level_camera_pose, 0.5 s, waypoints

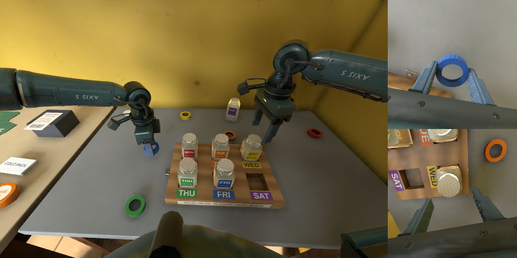R 210 296 334, 0 100 -1, -8 1 100, 70. L -155 395 354, 0 100 1, -16 -1 99, 52. Base. Head -8 41. Camera 445, 0 66 75, 100 0 0
R552574334500600499492501600070 L461599338500600501484499599052 B500500500 E500500

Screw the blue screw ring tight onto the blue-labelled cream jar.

R582578346500600499486501599070 L481576329500600501461499592042
